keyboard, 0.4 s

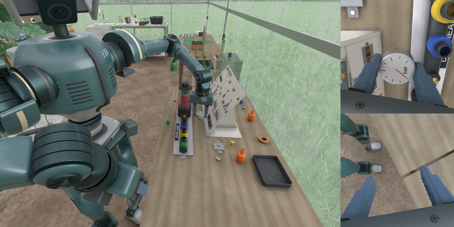R -97 345 230, 15 90 40, 94 0 -35, 66. L 151 516 749, 1 100 0, -95 1 31, 46. Base. Camera 648, -1 56 83, 100 1 0

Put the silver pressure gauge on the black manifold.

L> a59 r12 w73 q1 x6
